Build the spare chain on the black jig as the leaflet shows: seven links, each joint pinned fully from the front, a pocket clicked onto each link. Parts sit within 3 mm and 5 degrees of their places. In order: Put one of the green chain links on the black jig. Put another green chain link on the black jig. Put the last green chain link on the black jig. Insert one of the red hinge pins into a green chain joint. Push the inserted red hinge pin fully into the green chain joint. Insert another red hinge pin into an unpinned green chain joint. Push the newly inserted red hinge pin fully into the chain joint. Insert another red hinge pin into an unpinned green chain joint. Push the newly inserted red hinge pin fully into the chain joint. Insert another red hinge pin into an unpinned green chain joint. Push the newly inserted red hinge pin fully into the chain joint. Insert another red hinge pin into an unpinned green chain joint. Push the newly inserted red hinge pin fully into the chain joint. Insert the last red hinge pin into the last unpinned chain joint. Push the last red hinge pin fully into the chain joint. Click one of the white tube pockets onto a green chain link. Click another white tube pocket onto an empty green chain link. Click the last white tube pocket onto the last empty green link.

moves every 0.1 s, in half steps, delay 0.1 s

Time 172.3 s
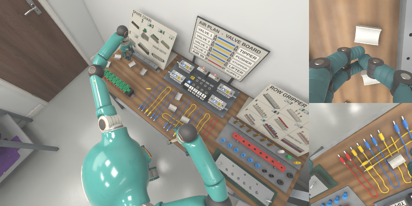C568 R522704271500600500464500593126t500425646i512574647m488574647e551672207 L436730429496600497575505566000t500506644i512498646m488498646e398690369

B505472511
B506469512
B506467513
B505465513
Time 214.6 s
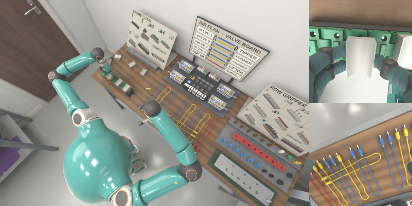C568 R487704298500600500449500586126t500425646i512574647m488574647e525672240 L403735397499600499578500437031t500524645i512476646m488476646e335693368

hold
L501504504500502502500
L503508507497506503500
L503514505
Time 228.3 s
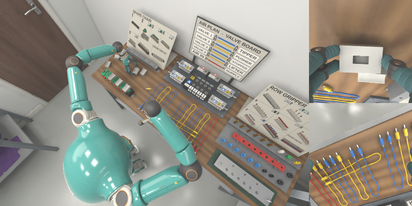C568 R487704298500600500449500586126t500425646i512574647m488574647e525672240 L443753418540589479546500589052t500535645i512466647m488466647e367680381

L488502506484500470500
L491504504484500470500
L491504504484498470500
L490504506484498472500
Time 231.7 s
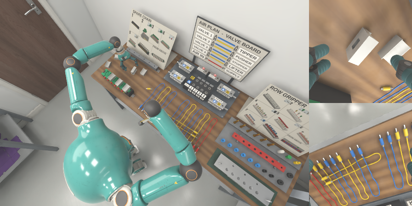C568 R487704298500600500449500586126t500425646i512574647m488574647e525672240 L437744421521597489598479500083t500550646i512450647m488450647e367678381

L496500501521558523500
L498500502516546520500
L498502502511532517500
L498502500504518509500
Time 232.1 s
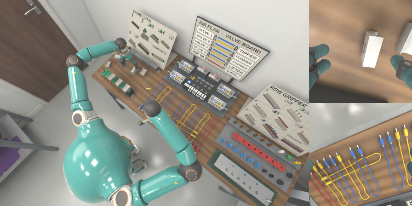C568 R487704298500600500449500586126t500425646i512574647m488574647e525672240 L436744422503600499592497460083t500550646i512450647m488450647e372676381

hold
hold
L502514500500500500500
L504526501500502500500
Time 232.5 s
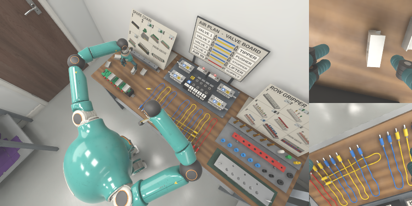C568 R486704298500600500449500586126t500425646i512574647m488574647e525672240 L436744422500600500589500455083t500550646i512450647m488450647e373676382

L500530502
L495526503
L488516506
L484504509
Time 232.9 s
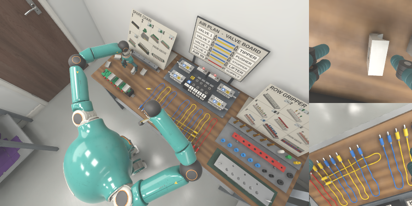C568 R487704298500600500449500586126t500425646i512574647m488574647e525672240 L436750422500600500589500454083t500550646i512450647m488450647e374676382

L482500508
L482498508
L482498508
L484496509
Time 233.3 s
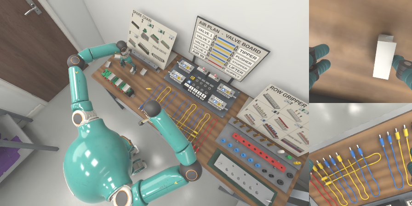C568 R487704298500600500449500586126t500425646i512574647m488574647e525672240 L432750424500600500589500454083t500550646i512450647m488450647e371677382

L493486505
L500476502
L502482500
hold
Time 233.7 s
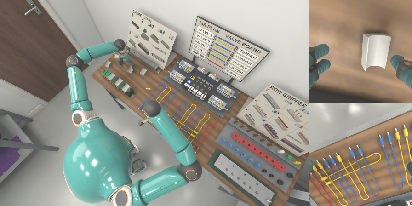C568 R487704298500600500449500586126t500425646i512574647m488574647e525672240 L430747425500600500589500455083t500550646i512450647m488450647e370677381

hold
hold
L512508492t500491500i500507500m500506500
L526514485t500486500i500512500m500512500
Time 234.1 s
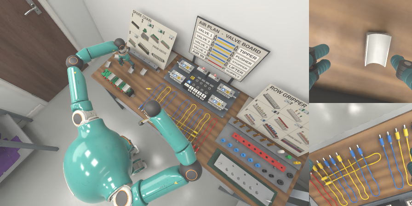C568 R487704298500600500449500586126t500425646i512574647m488574647e525672240 L430747425500600500589500455082t500550646i512451647m488450647e371677381

L528520484498502500500i500512500m500512500
L524526485i500505500m500510500
L514528491t500497500i500505500m500505500
L505526497i500503500m500502500
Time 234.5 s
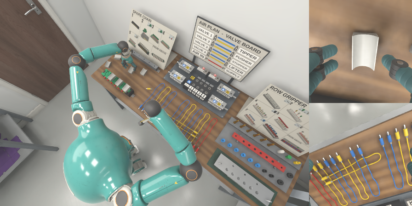C568 R487704298500600500449500586126t500425646i512574647m488574647e525672240 L436752421500600499589500454057t500537646i512462647m488463647e375676382

L500518500t500493499i500507499m500504499
Lt500498500i500501500m500502500
Lt500501500m500501500
Li500499500m500499500
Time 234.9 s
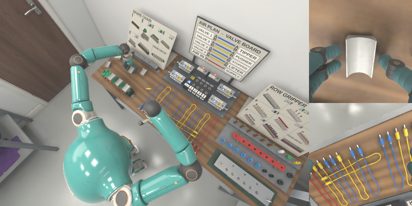C568 R487704298500600500449500586126t500425646i512574647m488574647e525672240 L436755421500600499589500454052t500535645i512465647m488466647e376676382

Lt500495500i500504500m500504500
L502500502t500495500i500505500m500505500
L502502502t500495500i500505500
Lt500495500i500505500m500505500
Lt500495500i500505500m500505500
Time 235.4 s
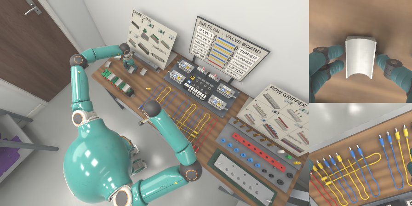C568 R487704298500600500449500586126t500425646i512574647m488574647e525672240 L436755422500600499589500454041t500529646i512471647m488471647e376676382

Lt500495500i500505500m500505500
Lt500495500i500505500m500505500
Lt500499500i500505500m500501500
Lt500495498i500503499m500503499
Lt500490497i500506498m500507498
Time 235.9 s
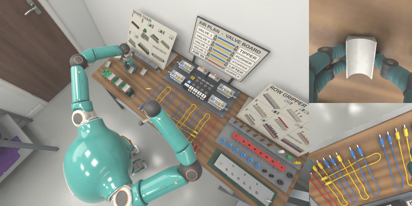C568 R487704298500600500449500586126t500425646i512574647m488574647e525672240 L436755422500600499589500454034t500526646i512475647m488475647e376676382

Lt500486495i500509497m500510497
L500496500
L498472500t500487496i500510497m500510497
L496446499
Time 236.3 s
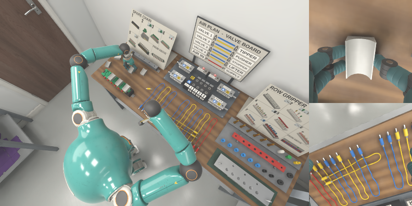C568 R487704298500600500449500586126t500425646i512574647m488574647e525672240 L436753422500600499589500454031t500524645i512475646m488475646e375676382

L484424496500502500500
L469414491500504500500
L448424486500508500500
L426440481500510500500
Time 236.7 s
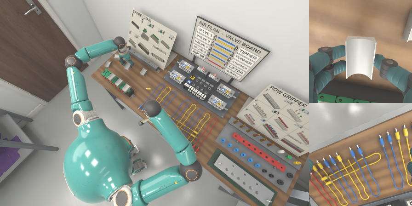C568 R487704298500600500449500586126t500425646i512574647m488574647e525672240 L429735420501600500587499451031t500524645i512475646m488475646e365678380

L413462478500512500500
L407480477500512502500e421550478
L403492474500512502500e426548473
L401500474500512502500e424548464
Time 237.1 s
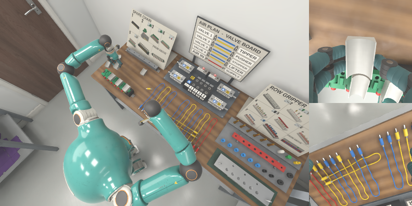C568 R487704298500600500449500586126t500425646i512574647m488574647e525673240 L409730415501600500583499444031t500524645i512475646m488475646e347690376

L403506476500512502500e428532457
L409512477498512502500e431506450
L434520483498510502500e448494458
L463526490e466492470
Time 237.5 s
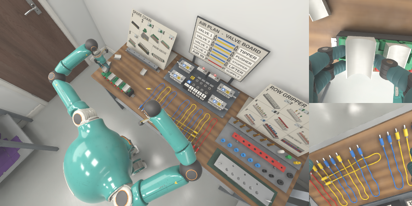C568 R486704298500600500449500586126t500425646i512574647m488574647e525672240 L390732410501600500578499437031t500524645i512475646m488475646e332694366

L484518496e483492484
L496506499
hold
hold
L500506502500504502500
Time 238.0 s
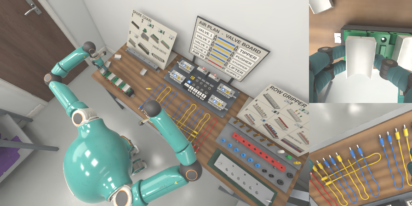C568 R487704298500600500449500586126t500425646i512574647m488574647e525672240 L388735409500600499577500436031t500524645i512475646m488475646e330693364

L500512502500506502500
L502516502
L500518500
L500518498
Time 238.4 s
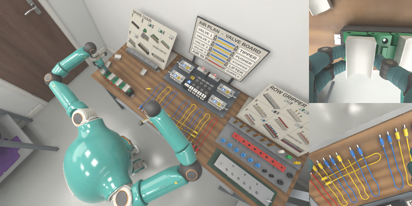C568 R487704298500600500449500586126t500425646i512574647m488574647e525672240 L388738410499600499576500434031t500524645i512475646m488475646e330693364

L500516500
L500512500
L500510500
hold
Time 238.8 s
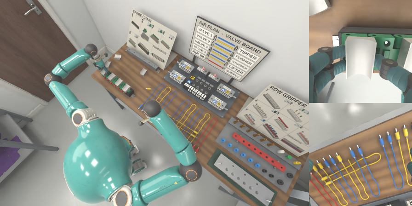C568 R486704298500600500449500586126t500425646i512574647m488574647e525672240 L388740409499600500575500434031t500524645i512475646m488475646e330694364

hold
L500504500
L500498502
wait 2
L500500500
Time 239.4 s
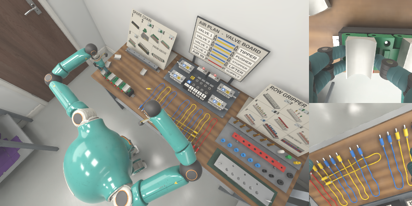C568 R487704298500600500449500586126t500425646i512574647m488574647e525672240 L388740409499600499575500434031t500524645i512475646m488475646e330694364

hold
Lt500490497i500508498m500508498
L500498500t500497499i500503499m500503499
Lt500501500i500499500m500499500
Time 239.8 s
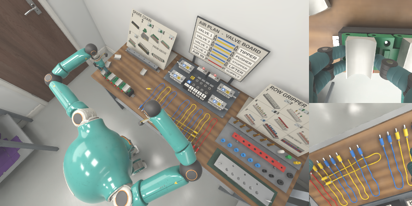C568 R487704298500600500449500586126t500425646i512574647m488574647e525672240 L388740409499600499575500434032t500524645i512475646m488475646e330694364

L500498500t500502500i500498500m500498500
L502494500t500503500i500497500m500497500
L510474502500506500500t500504500i500496500m500496500
L524458503500514500500t500512500i500488500m500488500
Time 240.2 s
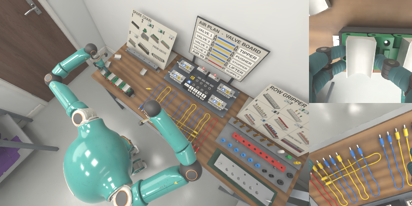C568 R487704298500600500449500586126t500425646i512574647m488574647e525672240 L388738410499600499575500434038t500527645i512472646m488473646e331693365

L556466504500532500500t500513500i500487500m500488500
L587484507500550500500t500511500i500490500
L602502511502558498500
L604512511502560498500
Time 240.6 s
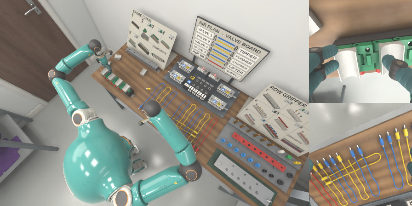C568 R487704298500600500449500586126t500425646i512574647m488574647e525672240 L403732411499600500553500415063t500541645i512460646m488461646e343688373

L602514511500560498500
L602514511500560498500
L600514510502558498500
L600516510503558497500
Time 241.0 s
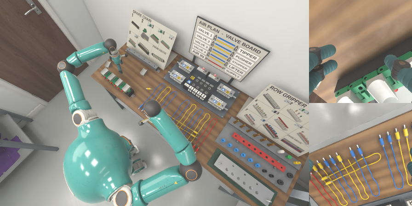C568 R487704298500600500449500586126t500425646i512574647m488574647e525672240 L426735413499600501509501400065t500542645i512459646m488460646e361679380

L600518510503558497500
L600522510502558498500e596478509
L596530509502556498500e597494507
L587540507502552498500
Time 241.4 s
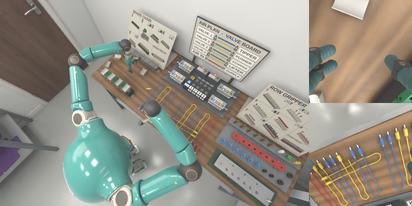C568 R487704298500600500449500586126t500425646i512574647m488574647e525672240 L448740415501600502465502406065t500542645i512459646m488460646e383674382

L560540507502536498500
L530538505500518498500
L510526500
L502508500500502500500
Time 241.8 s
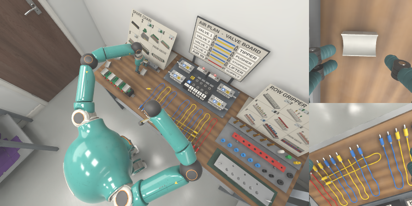C568 R487704298500600500449500586126t500425646i512574647m488574647e525672240 L460749417501600502445502417065t500542645i512459646m488460646e393676382

hold
hold
L500516500
L500530500e507498497
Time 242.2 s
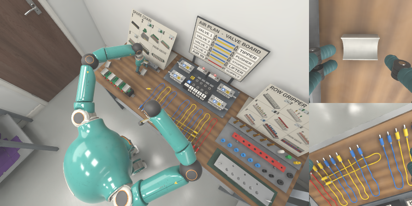C568 R487704298500600500449500586126t500425646i512574647m488574647e525672240 L460749417501600502444502417065t500542645i512459646m488460646e394676382

L502534498e511496496
L502528498502500498500e508500500
L500518500
hold
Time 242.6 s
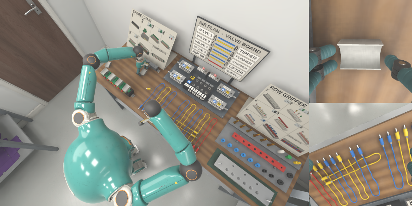C568 R487704298500600500449500586126t500425646i512574647m488574647e525673240 L460756416502600503444503417065t500542645i512459646m488460646e395676382

hold
hold
Lt500496500i500504500m500504500
L500500500498500502500t500495500i500505500m500505500
Lt500495500i500505500
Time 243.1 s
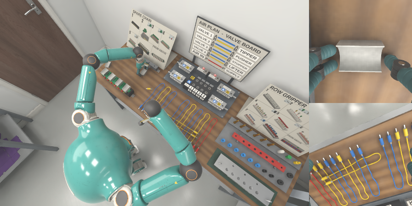C568 R487704298500600500449500586126t500425646i512574647m488574647e525673240 L460756416501600502444503417059t500539645i512462646m488463646e396676382

Lt500495500i500505500m500505500
L502500498t500495500i500505500m500505500
Lt500499500i500505500
L500500500t500498499i500501500m500501500
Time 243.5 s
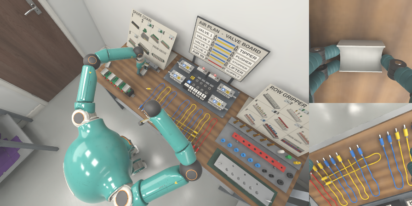C568 R487704298500600500449500586126t500425646i512574647m488574647e525673240 L460756416501600502444502417053t500537646i512466646m488466646e396676382

Lt500496499i500501500m500501500
hold
Li500502500m500502500
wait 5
L500504500
L500506500
L500508500
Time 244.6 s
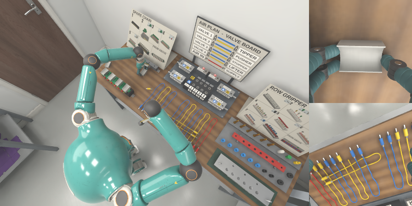C568 R487704298500600500449500586126t500425646i512574647m488574647e525673240 L460757416501600502444502417053t500536645i512465647m488466646e396676382

L500508500
L500508500
hold
L500504500
L500502500
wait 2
L500500500
L500498500
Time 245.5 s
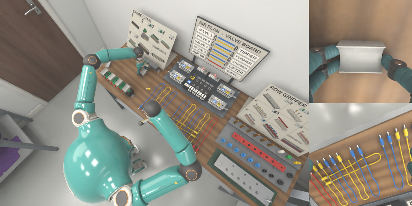C568 R487704298500600500449500586126t500425646i512574647m488574647e525673240 L460757416501600502444502417053t500536645i512465647m488466646e396676382

L500496500
L500496500
L500496500
L500496500
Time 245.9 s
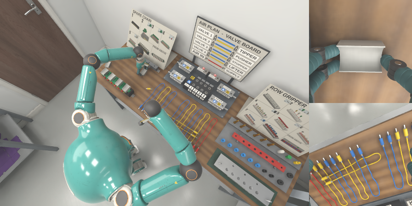C568 R487704298500600500449500586126t500425646i512574647m488574647e525673240 L460756416501600502444502417053t500536645i512465647m488466646e396676382

L500496500
hold
L500498500
hold
hold
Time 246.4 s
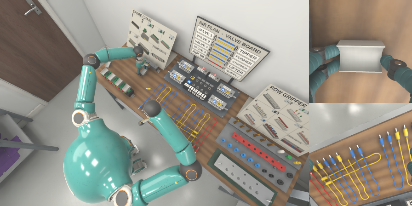C568 R487704298500600500449500586126t500425646i512574647m488574647e525673240 L460755416501600502444502417053t500536645i512465647m488466646e396676382

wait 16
L484496480
L468490460
L460480452
L462468452
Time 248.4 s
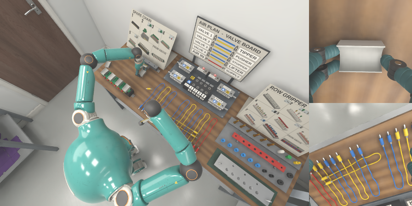C568 R487704298500600500449500586126t500425646i512574647m488574647e525673240 L456754411501600502444503417053t500536645i512465647m488466646e386674382

L471440465
L479418477498502502500
L466422468498506502500
L450440450498508502500
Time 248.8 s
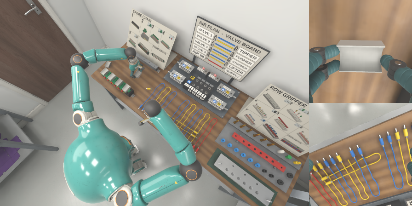C568 R487704298500600500449500586126t500425646i512574647m488574647e525673240 L449740403501600502443502418053t500536645i512465647m488466646e374674381

L434462438498508502500
L427480432498510500500e420536490
L425490432498510502500
L429494435498510502500
